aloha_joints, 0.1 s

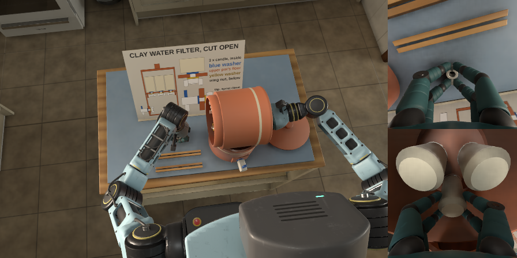R joints 14 45 -28 103 119 -64 16, 415 -77 1030, -3 97 -24, 99 0 -10, 35, tips 18 -25 130, 19 26 131, -19 24 130, -19 -23 130. L joints 28 26 -44 92 37 -96 -66, 456 156 852, 0 0 -100, 27 96 0, 1, tips 19 8 132, 19 -9 132, -19 -9 132, -19 8 132. Torso joints 793. Base. Camera 110 136 1941, 32 -4 -95, -13 -99 0
[0.497, 0.453, -0.771, 1.599, 0.654, -1.667, -1.143, 0.01, 0.019, 0.008, 0.132, 0.019, -0.009, 0.132, -0.019, -0.009, 0.132, -0.019, 0.008, 0.132, 0.236, 0.783, -0.485, 1.805, 2.071, -1.121, 0.281, 0.31, 0.018, -0.025, 0.130, 0.019, 0.026, 0.131, -0.019, 0.024, 0.130, -0.019, -0.023, 0.130, 0.793, 0.000, 0.000, 0.000]

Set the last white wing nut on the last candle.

[0.502, 0.459, -0.760, 1.622, 0.670, -1.689, -1.140, 0.00, 0.019, -0.011, 0.122, 0.019, 0.020, 0.115, -0.019, 0.017, 0.116, -0.019, -0.018, 0.116, 0.236, 0.782, -0.485, 1.806, 2.071, -1.120, 0.281, 0.18, 0.017, -0.003, 0.123, 0.023, -0.010, 0.113, -0.015, -0.010, 0.114, -0.015, 0.011, 0.114, 0.793, 0.000, 0.000, 0.000]
